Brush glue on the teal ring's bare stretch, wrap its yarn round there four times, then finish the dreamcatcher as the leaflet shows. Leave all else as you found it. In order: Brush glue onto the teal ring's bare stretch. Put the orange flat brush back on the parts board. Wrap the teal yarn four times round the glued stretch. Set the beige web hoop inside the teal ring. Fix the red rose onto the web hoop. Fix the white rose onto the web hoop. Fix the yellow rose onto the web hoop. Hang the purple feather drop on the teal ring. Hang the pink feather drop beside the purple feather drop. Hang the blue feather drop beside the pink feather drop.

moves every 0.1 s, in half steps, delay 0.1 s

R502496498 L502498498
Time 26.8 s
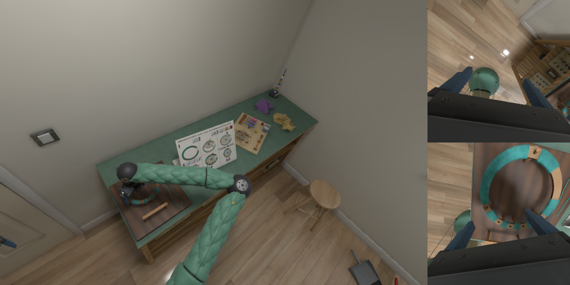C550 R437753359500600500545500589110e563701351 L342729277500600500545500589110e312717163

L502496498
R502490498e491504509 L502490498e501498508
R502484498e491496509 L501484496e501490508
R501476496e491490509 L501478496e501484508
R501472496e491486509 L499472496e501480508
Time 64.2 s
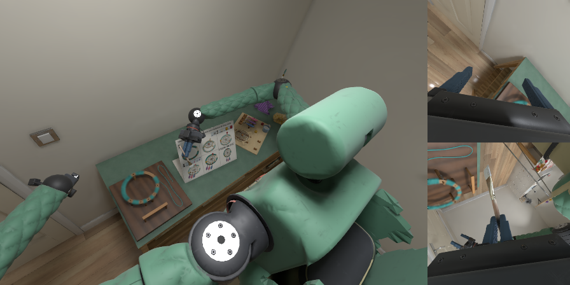C550 R493702387482545413584461462007e618648479 L372723346465587534536479591110e403627209

R406540491496498499500e392542480
R411544504e401544474
R412552516497500500500e409546470
R416556527
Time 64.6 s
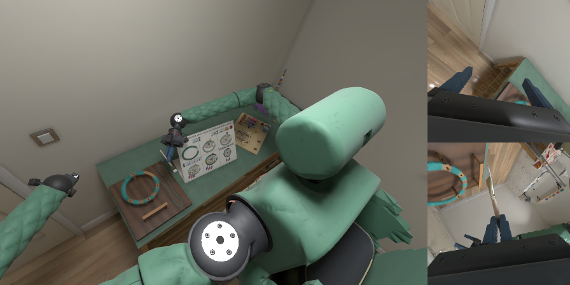C550 R472711385485543411584458465007e597657475 L372723346465587534536479591110e403627209

R418558531
R421556530500500500500
R429556526
R442550523e430534463
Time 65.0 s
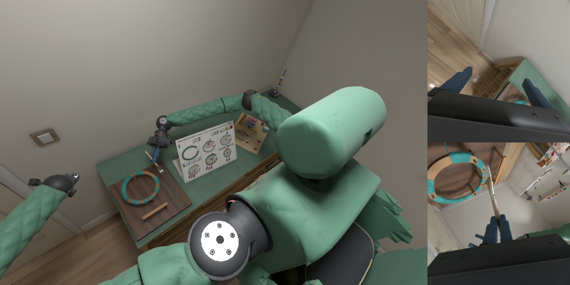C550 R453723391485541410584457467007e580666468 L372723346465587534536479591110e403627209

R465546516e449528471
R487538507e470526477
R500530503e479522481
R504520501
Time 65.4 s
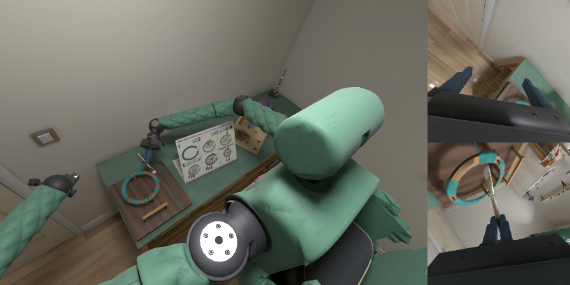C550 R443734394485541410584457467007e572672463 L372723346465587534536479591110e403628209

hold
R503500500
hold
hold
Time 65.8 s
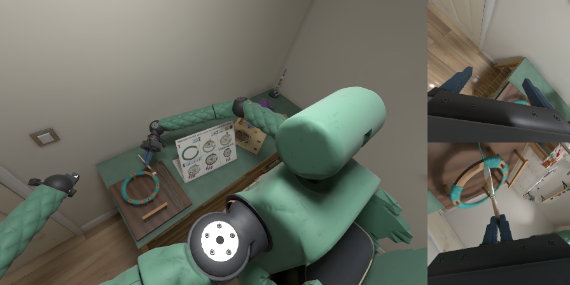C550 R444737394485541410584458466007e571673462 L372723346465587534536479591110e403627209

hold
hold
hold
hold
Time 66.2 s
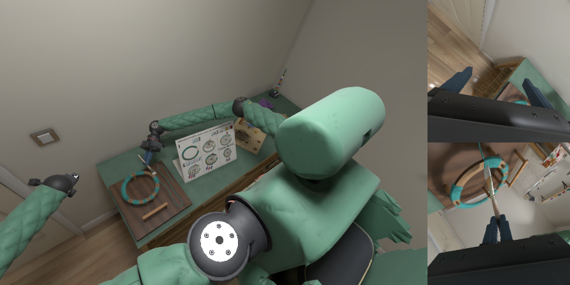C550 R443737394485541410584458466007e571673462 L372723346465587534536479591110e403627209

R506496502
hold
hold
R504498501
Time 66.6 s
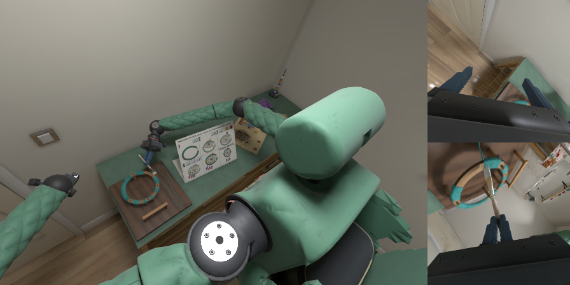C550 R444737394485541410584458466007e572673462 L372723346465587534536479591110e403627209

hold
hold
R502504497496500502500
R502514494492502504500e496546476
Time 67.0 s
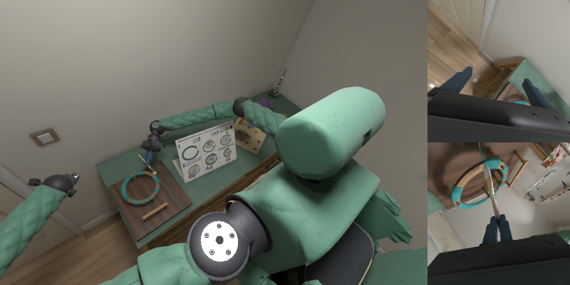C550 R444737395485541410584458466007e572673462 L372723346465587534536479591110e403627209

R501516496492504504500e497552475
R500512500496502502500e493540477
R495504504e482524481
R491504505
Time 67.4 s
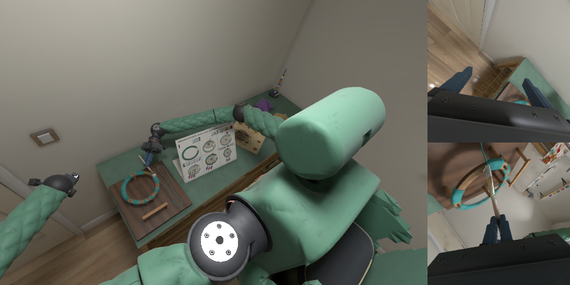C550 R443740394483537408585458467007e574681459 L372723346465587534536479591110e403627209

R488502509
R485500509
R485500509
R485498509
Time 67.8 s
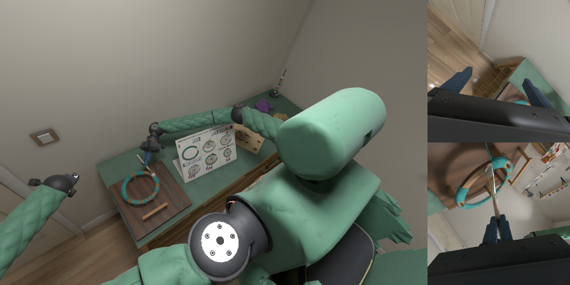C550 R441741396484536408584456468008e571682458 L372723346465587534536479591110e403628209

R485498509
R487500507
R484500508
R484500505
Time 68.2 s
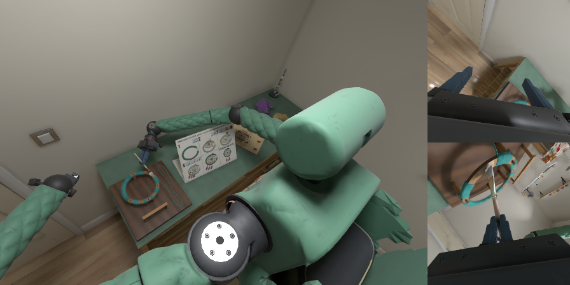C550 R437741397484536408584456468008e568682456 L372723346465587534536479591110e403628209

R485498503
R485498503
R482498504
R482498504
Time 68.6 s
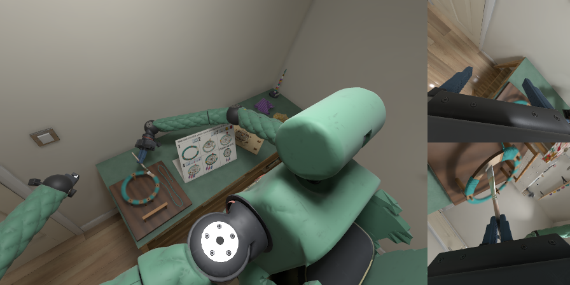C550 R434741398484536408584456468008e564682454 L372723346465587534536479591110e403628209

R483496502
R487492500
R496484499
R508474499e492488501
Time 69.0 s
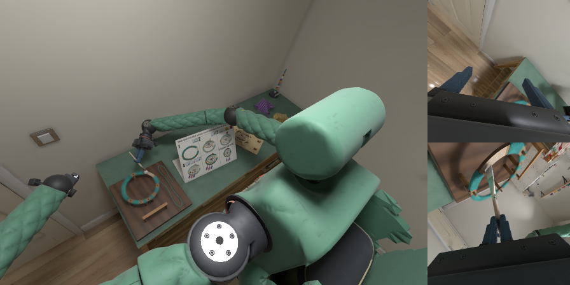C550 R430741399484537408584457468007e561682453 L372723346465587534536479591110e403628209

R532476494e511488511
R555486487
R567500486
R561502484
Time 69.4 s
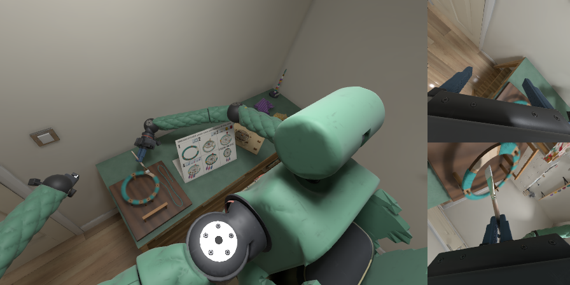C550 R436737398483537409585458467007e567680457 L372723346465587534536479591110e403627209

R543508487
R520514493
R505516496
R499510502
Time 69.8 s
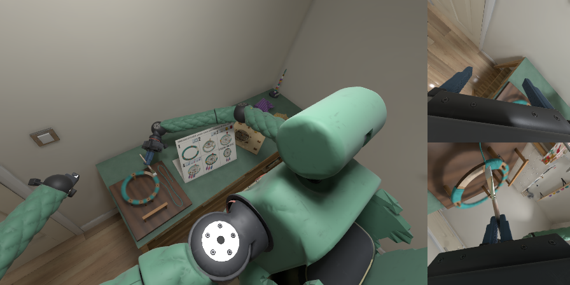C550 R445739395483537409585458467007e575682459 L372723346465587534536479591110e403627209

R495504506
R491502508
R488500509
R485500509e470496490
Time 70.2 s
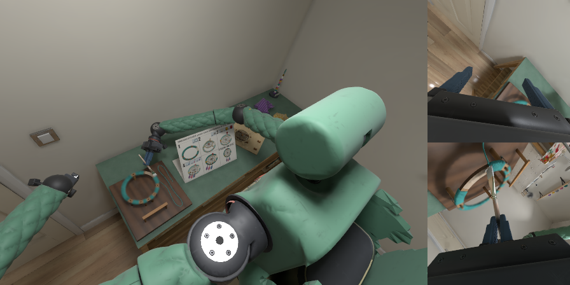C550 R443741396484536408584456468008e573683458 L372723346465587534536479591110e403627209

R485500509
R484500511
R485498509
R484498508
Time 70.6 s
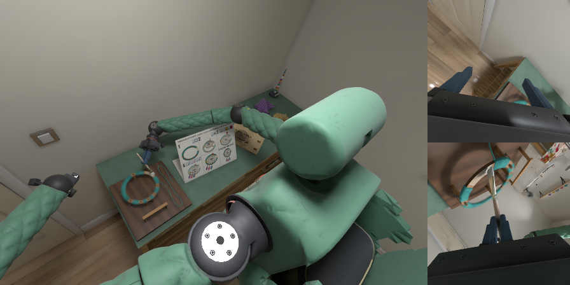C550 R440741398484536408584456468008e570682457 L372723346465587534536479591110e403628210

R484500508
R484498505
R484498505
R483500502
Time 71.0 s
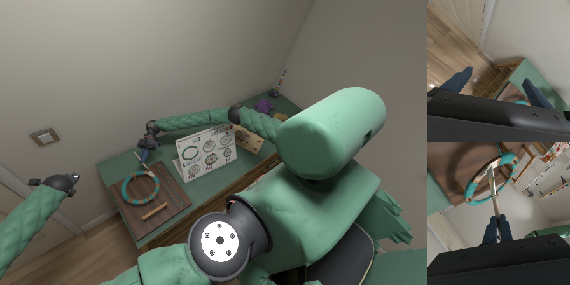C550 R436741399484536408584456468008e566682456 L372723346465587534536479591110e403627209

R483500502
R483498502
R483498502
R483496502
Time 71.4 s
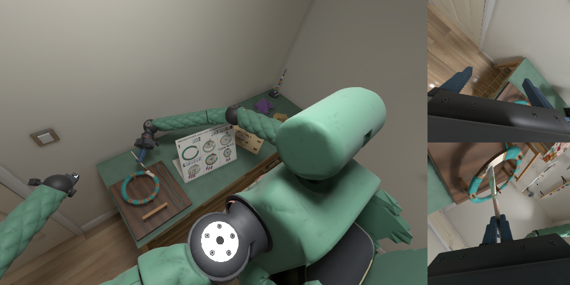C550 R432741400484536408584456468008e563682454 L372723346465587534536479591110e403627209

R489488501
R497476500
R521474496
R549482489e528494516
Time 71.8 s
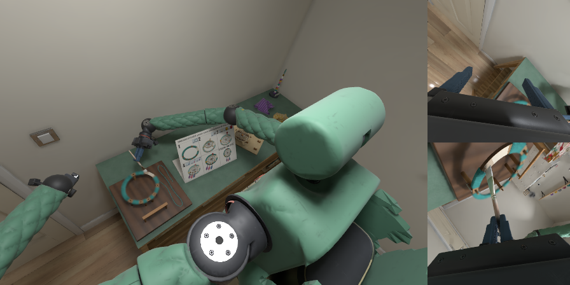C550 R429739401483537409584458467007e561681453 L372723346465587534536479591110e403628209

R565492484e538498519
R566496483
R555506484
R534514488
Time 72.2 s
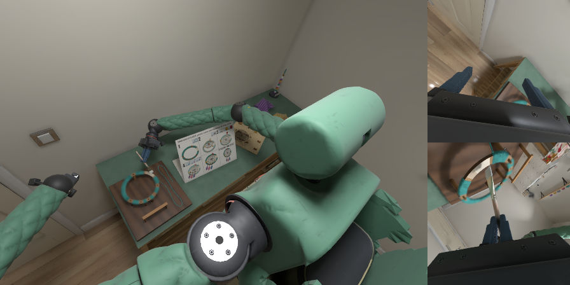C550 R441737398483537409585458467007e572680459 L372723346465587534536479591110e403627209

R515514494
R503512500
R498506503
R494502505
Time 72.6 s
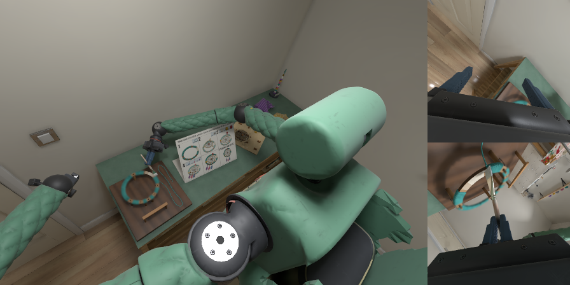C550 R445740396483537409585458467007e575682459 L372723346465587534536479591110e403627209

R491502508
R488500509
R491500505
hold
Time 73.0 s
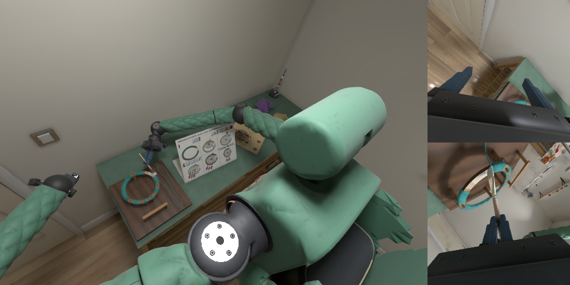C550 R443741398484536408584456468008e573682458 L372723346465587534536479591110e403627209

hold
hold
R495500504
R488500509
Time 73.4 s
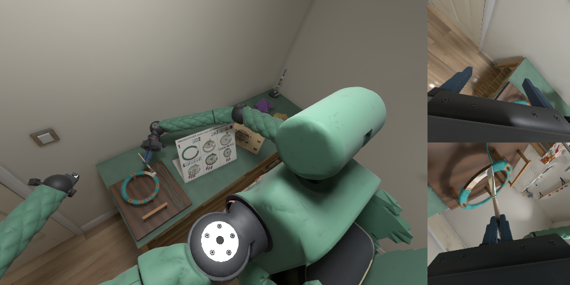C550 R442741398484536408584456468008e572682458 L372723346465587534536479591110e403627209

R484500511
R485498509
R484498508
R484498505
